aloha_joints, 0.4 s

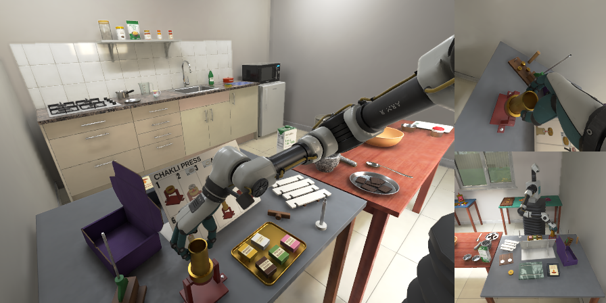R joints -17 53 111 41 -50 14, 397 -417 163, 0 0 -100, 99 11 0, 42, tips 15 18 124, 24 75 125, 6 75 125, -10 40 66, -21 39 59. Torso joints 456. Base. Camera 431 -17 594, -26 -87 -41, -95 31 -5
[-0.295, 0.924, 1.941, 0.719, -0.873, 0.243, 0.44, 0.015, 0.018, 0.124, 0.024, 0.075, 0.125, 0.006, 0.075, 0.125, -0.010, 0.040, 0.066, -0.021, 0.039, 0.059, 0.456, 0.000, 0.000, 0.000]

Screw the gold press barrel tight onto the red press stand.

[-0.146, 0.533, 1.947, 0.055, -1.308, 0.852, 0.25, 0.016, 0.030, 0.122, 0.023, 0.068, 0.124, 0.006, 0.069, 0.124, -0.010, 0.040, 0.062, -0.020, 0.040, 0.054, 0.456, 0.000, 0.000, 0.000]
